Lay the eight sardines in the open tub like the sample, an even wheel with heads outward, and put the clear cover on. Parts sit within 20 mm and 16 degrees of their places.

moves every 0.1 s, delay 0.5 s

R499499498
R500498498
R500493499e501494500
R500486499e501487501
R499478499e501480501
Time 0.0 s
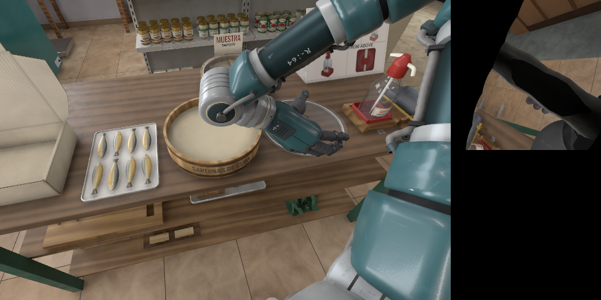C550 R550573335571527565555537425096t515488623i521606624m504606625r487607622l472604602e561503314

R499473498e502477499
R499472498e503475498
R500473498e502476498
R500476499e501477499
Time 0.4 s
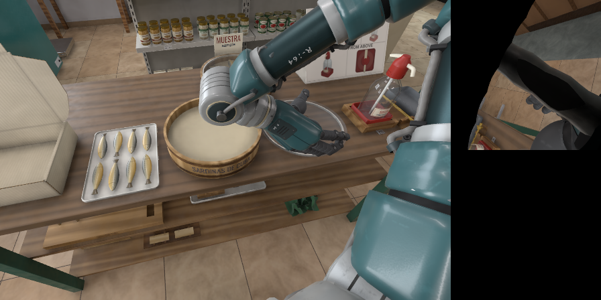C550 R551572335571527565555537425096t515488623i521606624m504606625r487607622l472604602e562504314

R500477499e501478500
R499477499e501479501
R499477498e501479501
R499477498e501479501
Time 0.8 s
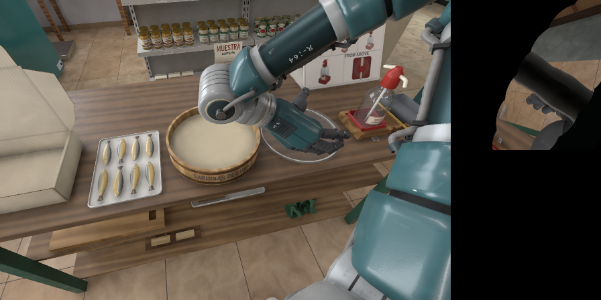C550 R550571335571527565555537425096t515488623i521606624m504606625r487607622l472604602e562503313

R499477498e501478500
R500478498e501479500
R500478498e501479500
R500479499e501480502
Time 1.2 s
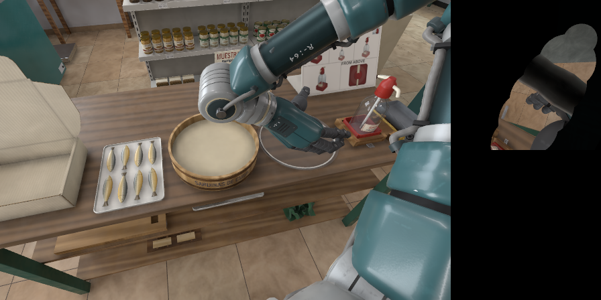C550 R550571335571527565555537425096t515488623i521606624m504606625r487607622l472604602e562503313

R499483499e499481504
R499491498e499489504
R499497498
hold
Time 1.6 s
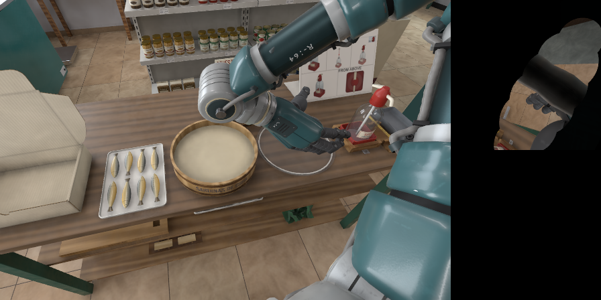C550 R550571335571527565555537425096t515488623i521606624m504606625r487607622l472604602e562502313

hold
hold
hold
B503501500
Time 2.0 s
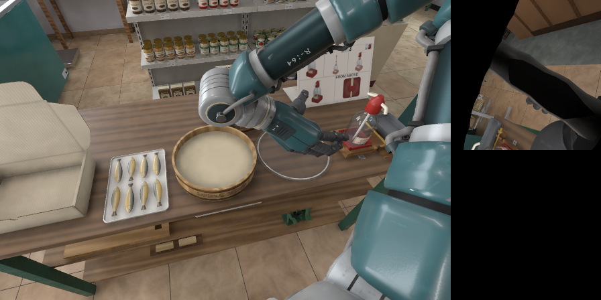C550 R550573335571527565555537425096t515488623i521606624m504606625r487607622l472604602e561503314

B512503499
R499499499 B525506498
B537509497
B544511497
B546512497
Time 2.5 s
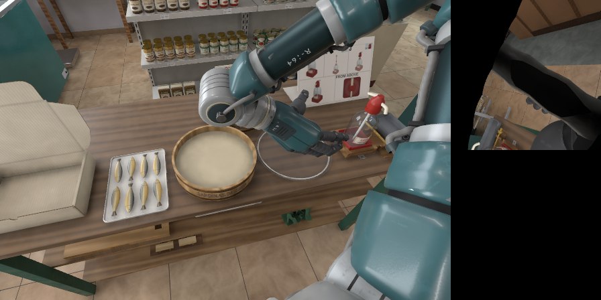C550 R550573335571527565555537425096t515488623i521606624m504606625r487607622l472604602e561503314

B542511498
B533508498
B519505499
hold
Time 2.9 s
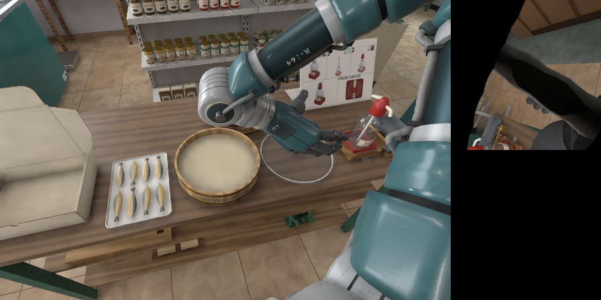C549 R550573336571527565555537425096t515488623i521606624m504606625r487607622l472604602e560503315

hold
hold
hold
hold
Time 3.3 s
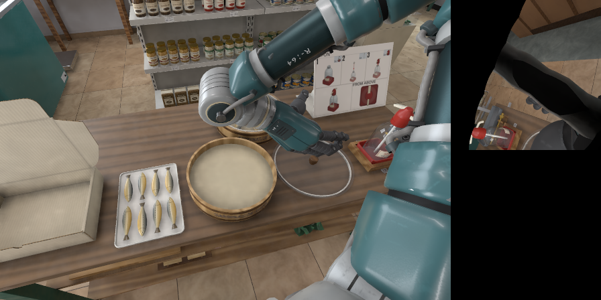C550 R551573335571527565555537425096t515488623i521606624m504606625r487607622l472604602e563503313

hold
hold
hold
hold
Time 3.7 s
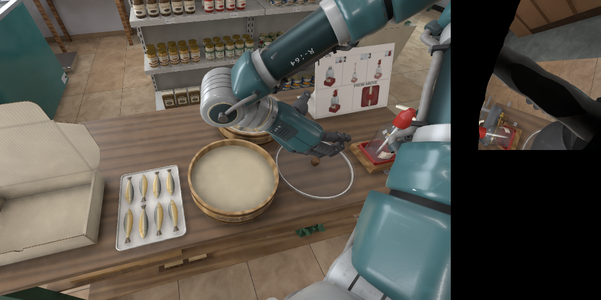C550 R551573335571527565555537425096t515488623i521606624m504606625r487607622l472604602e562503314

Ri499500500m500496500
Ri497500500m500476497r500484501l500495502
Ri496500500m501450480r500456492l502471507
Ri495500500m502446456r502439465l506443491
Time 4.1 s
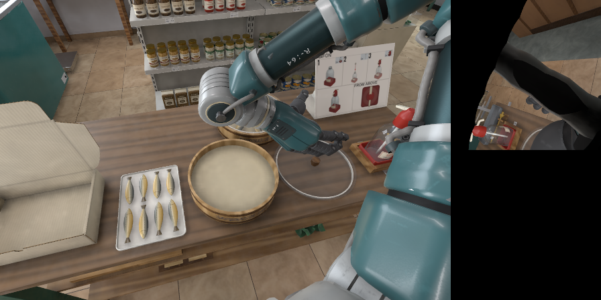C550 R550573335571527565555537425096t515488623i521606624m504606625r487607622l472604602e561503314

Rm502468457r503454448l507443463
Rm501489475l504469455
Rr501497482l500493469
Rm500499495l500500490
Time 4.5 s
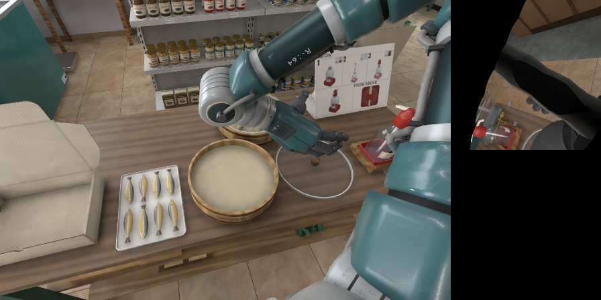C550 R550573335571527565555537425096t515488623i520606624m504597625r487602622l472603603e561503314

Rr500501496l501501495
Rr500501496
Rl500500499
R501502497499501502500l500500499
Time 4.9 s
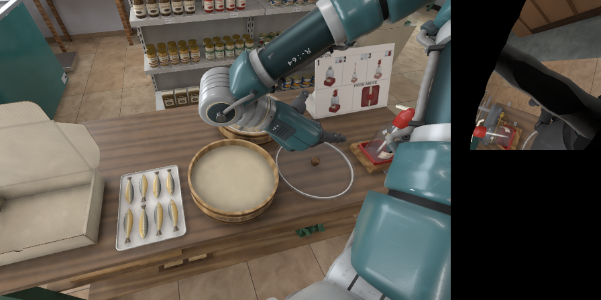C550 R550573335571527565555537425072t515488623i515605624m506545579r490539574l479538572e561503314

R503506495497503504500l501500500e508502498
R505511491494506507500l501500500e512503497
R506516488491508511500e517503495
R506520484489510516500e524505493
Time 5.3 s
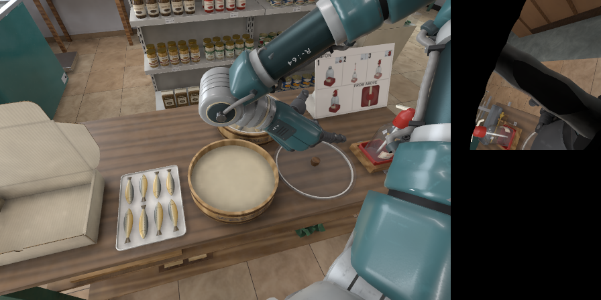C550 R550573335571527565555537425072t515488623i515605624m506544574r490540567l479539560e561503314

R505525480487511520500e529508491
R501529477486513524500e533511490
R494532474485515528500e535515489
R485532473484516533500e539519487
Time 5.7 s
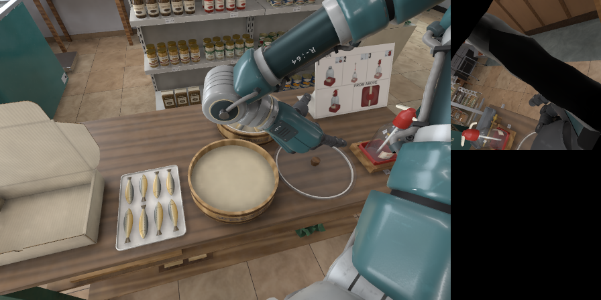C550 R552575334572534561550536421071t515488623i515605624m506544574r490540566l479539560e564503313

R475531473485517538500e541525485
R463528475486519542500e543530484
R452522480488521546500e542535483
R443513487490523548500e540541483
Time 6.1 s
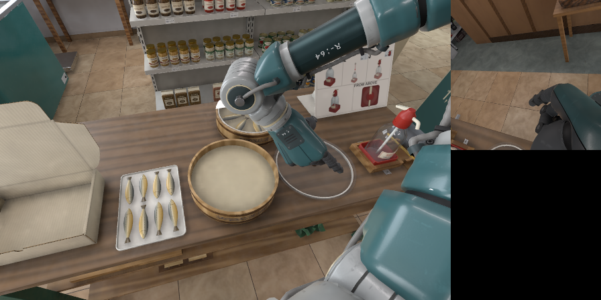C550 R554585327568557545532533411071t515488623i515605624m506544574r490540566l479539560e574506310

R436503497491525550500e538548484
R432493507493527550500e535556485
R433484519494530550500e528560487
R437477530494532547500e521564490
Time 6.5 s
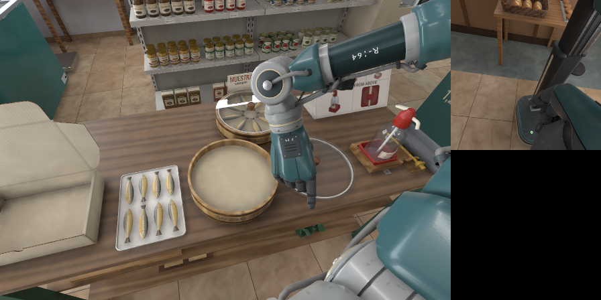C550 R543600315533593513493516402071t515488623i515605624m506544574r490540566l479539560e589515305

R443475540493534543500e514566494
R450477546492535538500
R457483550489536533500e497567500
R460491549486534527500e487559507
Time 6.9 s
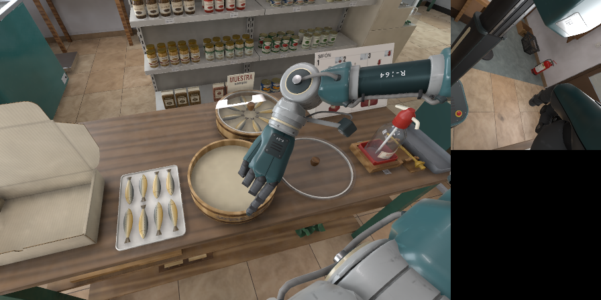C550 R516603313469595500459486410071t515488623i515605624m506544574r490540566l479539560e603532299

R461502545483530519500e479556511
R458515534480525512500e471561512
R455525522480520504500e466555514
R452533507482515496500
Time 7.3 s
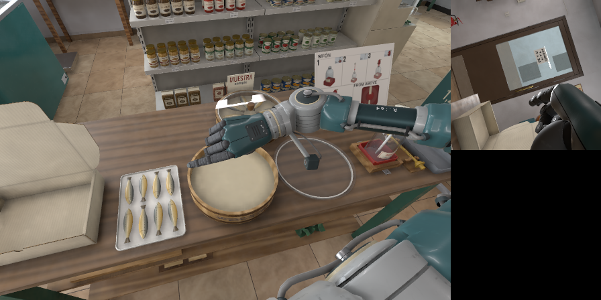C550 R492593328424562518442448437071t515488623i515605624m506544574r490540566l479539560e609559296

R453536494487509489500e462536516
R459537484493503483500e465525515
R467536478498499478500e469515515
R476534476503497476500e474509515
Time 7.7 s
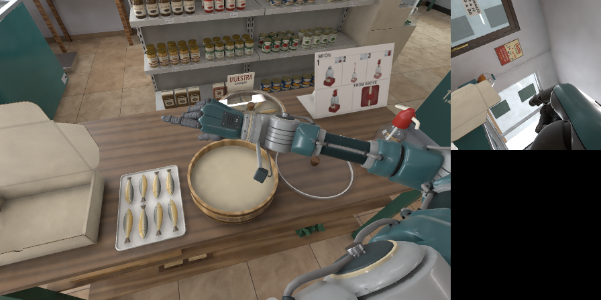C550 R476591347420546539443421478071t515488623i515605624m506544574r490540566l479539560e601583300

R485529477508495475500e478503515
R493526480510494475500e482500513
R499522483511493476500e485497512
R503520486512493478500e488495511
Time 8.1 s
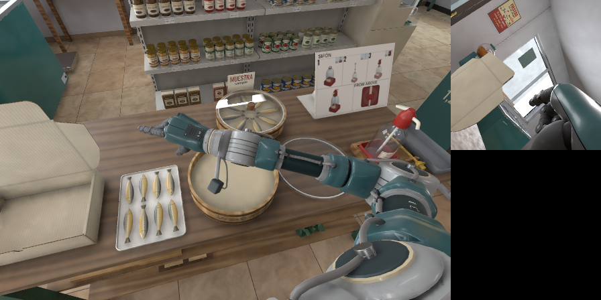C550 R459606347433563539432426502071t515488623i515605624m506544574r490540566l479539560e586598307

R505516489511493480500e490495509
R506512492510494483500
R506510493509495485500
R506508494508495487500
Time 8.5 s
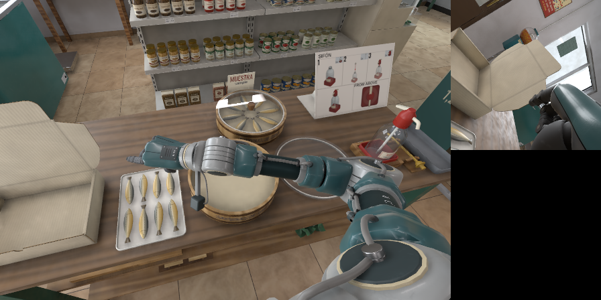C550 R453618340452578541414450495071t515488623i515605624m506544574r490540566l479539560e577601312

R505505496506496490500
R504503497504498493500
R503502497502499496500
R501500498
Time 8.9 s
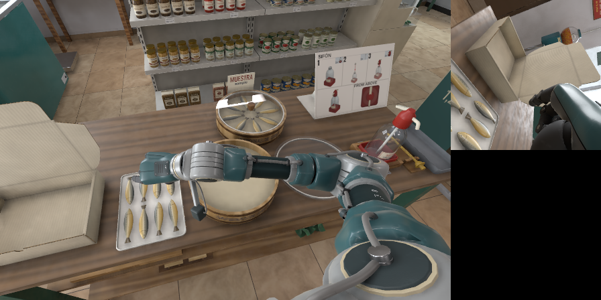C550 R455627335474582551404482479071t515488623i515605624m506544574r490540566l479539560e572600316

hold
hold
hold
hold
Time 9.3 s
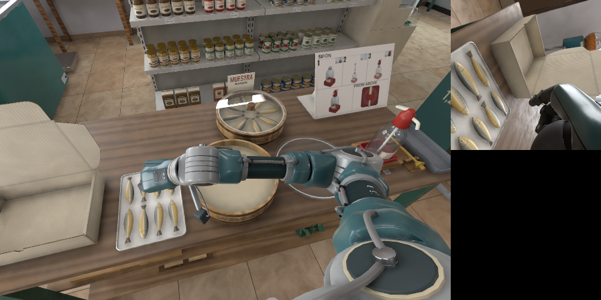C550 R458630334483580557404498474071t515488623i515605624m506544574r490540566l479539560e570598318

hold
R499499497
hold
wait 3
R500509498t500503501i500492502
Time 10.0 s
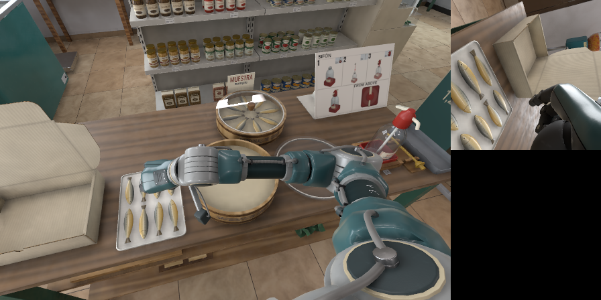C550 R458630334484580558404500473071t515488623i515605624m506544574r490540566l479539560e570598318

R500517498t500508502i500486502
R500523498t500511501i500484497
R499522499t500512500i500488493
R500522499t500509498i500490486
R500521498501499499500t500509493i501489486
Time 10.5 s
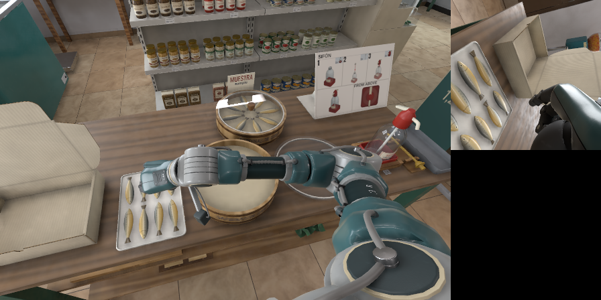C550 R458630333483580558404500473071t515488623i515605624m506544574r490540566l479539560e569598318

R500522498t500511485i501490490
R499522498t500510484i501495496
R500522499t501511489i501497499
R500520499t499501501
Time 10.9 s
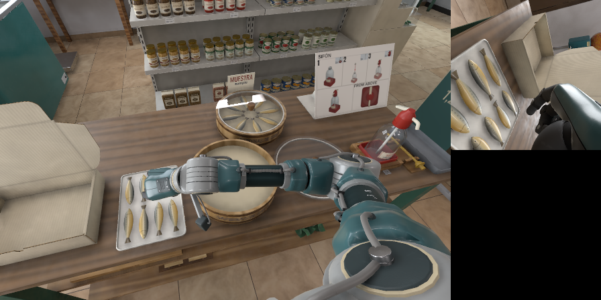C550 R458639334484580558404500473048t515501624i515585620m506544574r490540566l479539560e570601316

R500514498t500501501i501494499m500500499r500500499l500500499
Rt500502498i500498500m500500501r499500500l499500500
Rt501501496m500500501
Rt500501498
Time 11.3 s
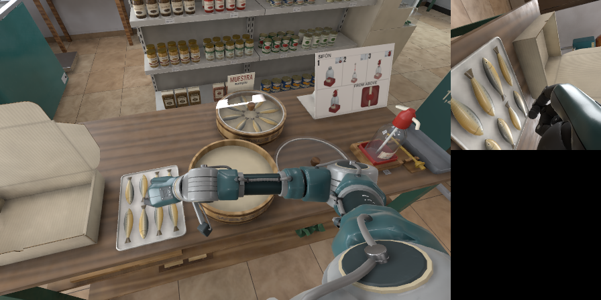C550 R458648334484580558404501472028t516515609i516574608m506544574r490540566l479539560e570605313

Rl501500500
R500503498497500499500t500503499i500497499m500500498r501500499l501500499
R500511495491501498500t501504500i500497500m500500499r501500500l501500500
R500517493486501496500t501504500
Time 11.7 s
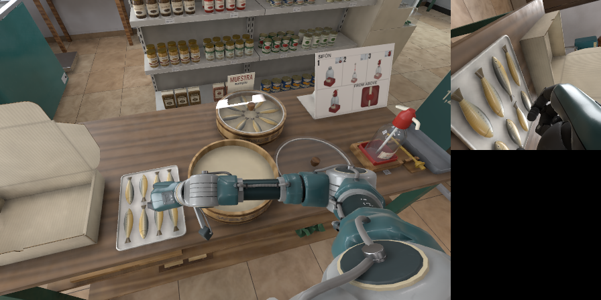C550 R458653333484580558404501472023t516519608i517570607m506544574r490540566l479539559e570607311

R500519492483500495500t501504501m500500501
R500518493482500495500t500502500i500498500
R500519493481501495500i500500501
R500519494481501495500i500499500
R500518496482500495500t500501500i500501500
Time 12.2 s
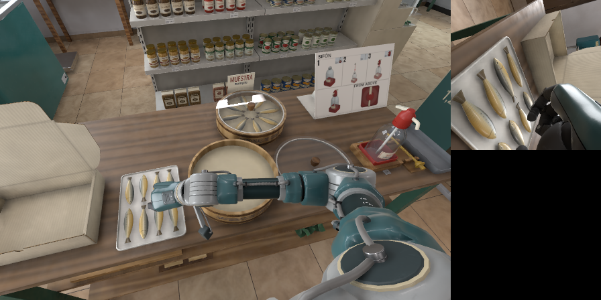C550 R458655333485583554404500473020t516521606i517569607m506544573r490540566l479539559e569606312

R500518497485500496500
R500517498490500498500
R500515498495500499500
R501512498
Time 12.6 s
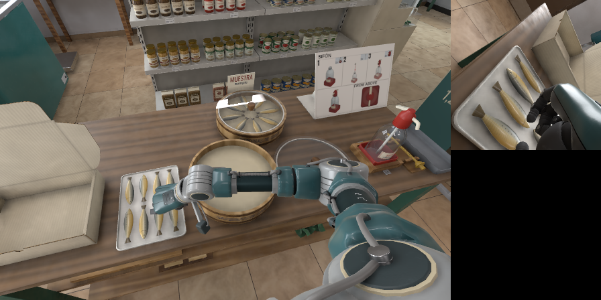C550 R459663329491594532404500473016t517524606i517567608m506544574r490540566l479539560e566605315

R501508499
R501504499
hold
hold
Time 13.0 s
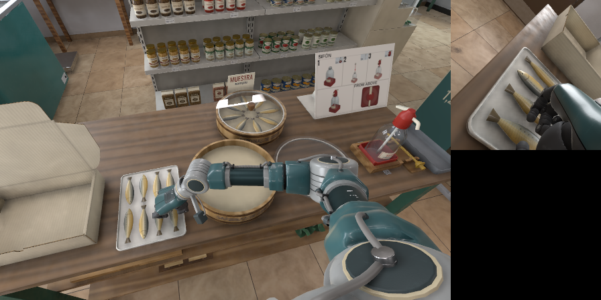C550 R459671328496599512404500474015t517525606i517568608m506544574r490540566l479539560e561605317

Rt501505500i501495500
hold
Ri501495500
Rt500498500i500499499
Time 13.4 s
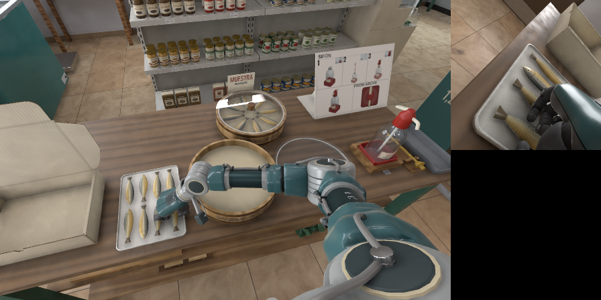C550 R459674328497599510404500473015t517526606i517568608m506544574r490540566l479539560e561606316

Rt500501499i500497498m500500499r500500499l500500499
Rt500502499m500500497r500500497l500500498
Rt500503499i500497499l500500497
Rt501504499i501496499m500500497r500500497
Ri501495499m500500497r500500497l501501497
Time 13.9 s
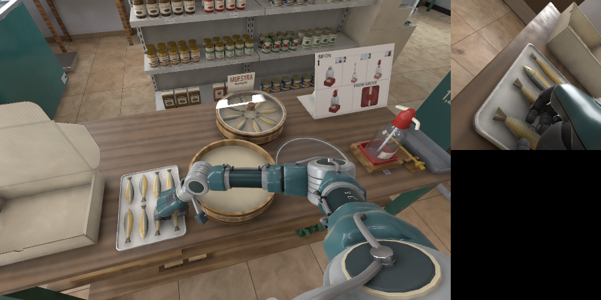C550 R459674328497599510404500474011t517528606i518565608m506544574r490540566l479539560e561606316

Rt501504498i501494498m500500497
Rt500503499i500496499m500500497r500500497l500501498
hold
Rr499501499
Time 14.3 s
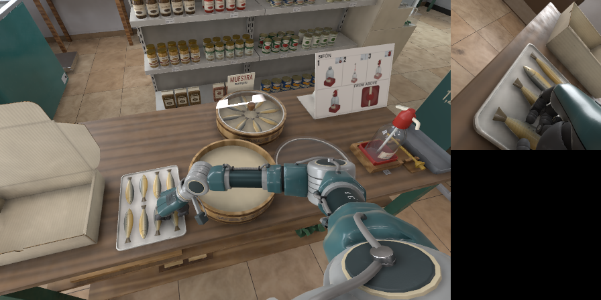C550 R459674328497599510404500473010t517529606i518565607m506544572r490540564l479539558e561606316

hold
hold
R500499499
R499497499500500500500
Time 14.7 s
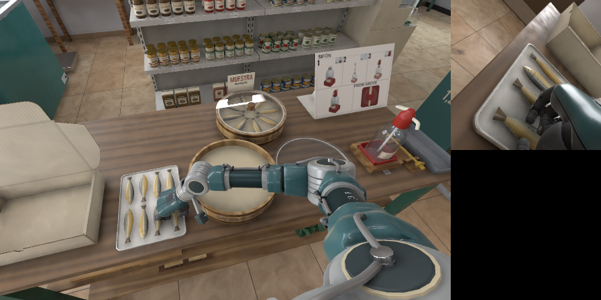C550 R459674328497599510404500473010t517529606i518565608m506544568r491540560l479540554e561606316

R499493499
R499488499t500505498i501494498m500500499r500501499
R500480499m500500498l500501499
R500473499501501500500t500506497i501493497m500501498r500501498l500501498
R500469499506502502500
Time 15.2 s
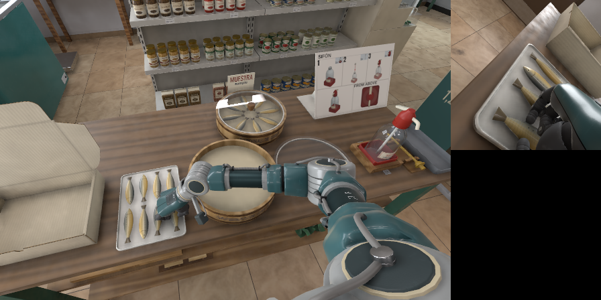C550 R459674328497599510404500473010t517529606i517565608m506544567r490541559l478540554e561606316

R499469499511504503500m500501498r500501498l500501498
R500475498516506503500
R499479498517508503500
R500483498518509503500
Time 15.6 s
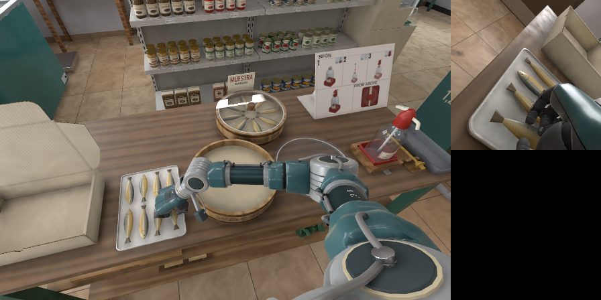C550 R459668328497599510404500474010t517529606i518564608m506544566r490542559l478541553e562605317

R501483499518509503500
R502483500517509502500
R505481502516511501500
R511481505513514500500
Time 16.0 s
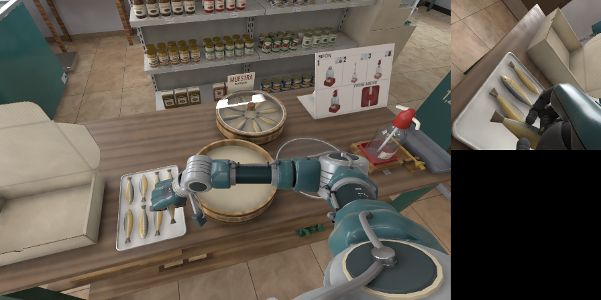C550 R459657328494596526402500480010t517529606i518564608m506545564r490542556l478542551e566602317

R518482509510516500500
R524488512506518499500
R528494514503519499500
R530498515501520499500
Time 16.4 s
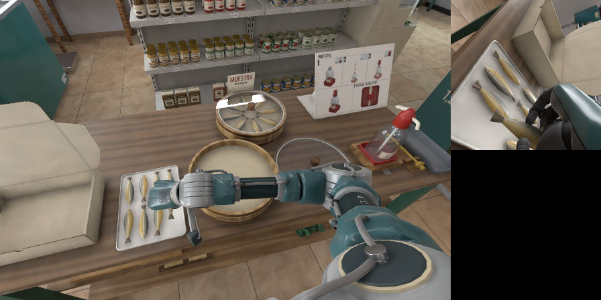C550 R460650330496587548400499492010t517529606i517564608m506545563r490543556l478542551e568606313

R531499516500520499500
R530500515500520500500e511497497
R530500515501519499500
R530499515501519499500
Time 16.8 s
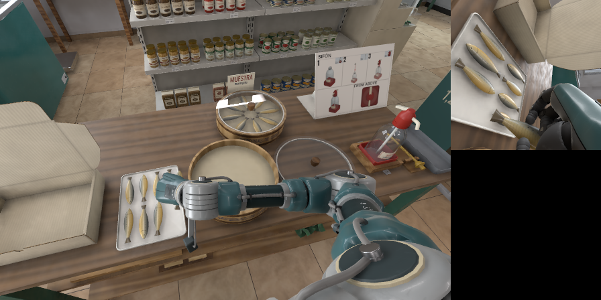C550 R468644334508581558401499515010t517529606i517564608m506545563r490543556l478542551e570609310

R530499515500520499500
R531500515500520500500
R531500516501520499500
R531499516501520499500
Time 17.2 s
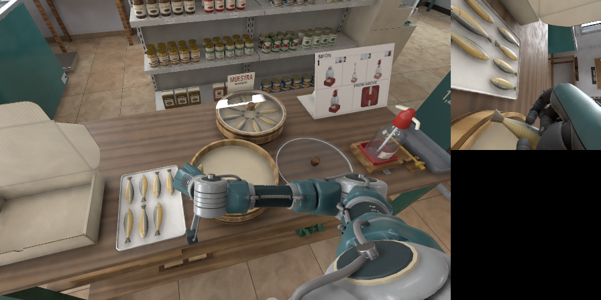C550 R481643341524581553409499542010t517529606i517564608m506545563r490543556l478542551e574609307

R530500515500520499500
R530500515500519500500
R530499515500519500500e506494500
R530499515499519502500e507493500
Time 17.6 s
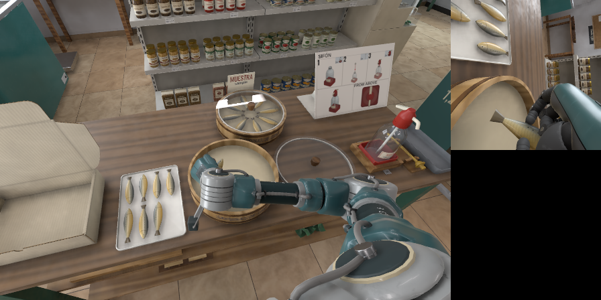C550 R495643347537581545424499565010t517529606i517564608m506545563r490543556l478542551e577608306

R529499515498519503500e508493500
R530502515498519504500
R530505514499518504500
R522514510499513503500
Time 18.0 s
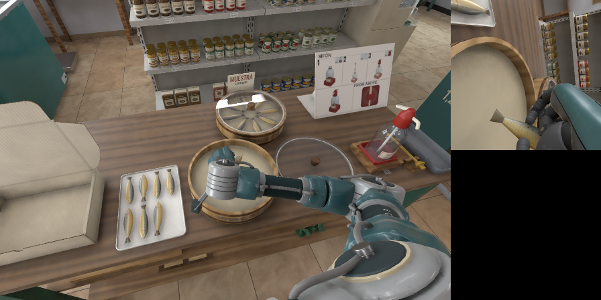C550 R506643352547581534441500581010t517529606i517564608m506545563r490543556l478542551e580607304

R513520505500507502500
R505516501
hold
R499500499500500500500
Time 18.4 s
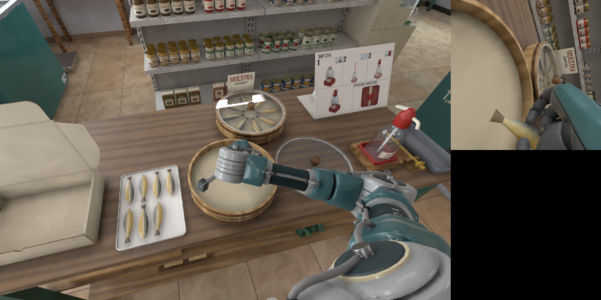C550 R520644359551585517468500595010t517529606i517564608m506545563r490543556l478542551e583605304

hold
hold
hold
R500509502
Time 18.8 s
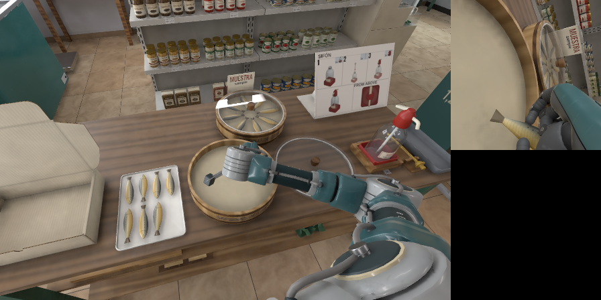C550 R525650362550586512477500597010t517529606i517564608m506545563r490543556l478542551e584605302

R500518504
R501523504500500499500
R501520503
R502517501
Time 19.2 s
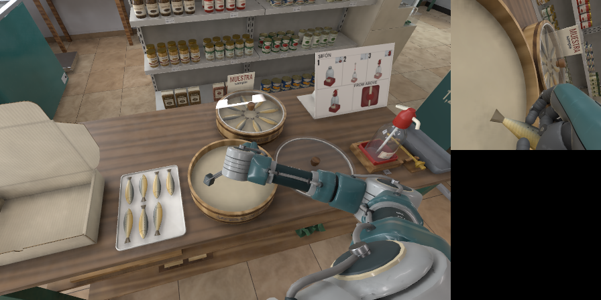C550 R525650362550586511477500597010t517529606i517564608m506545563r490543556l478542551e584605302

R502514499501500500500
R501510499
R500507499
R500503499t499505498m500500499r500501499
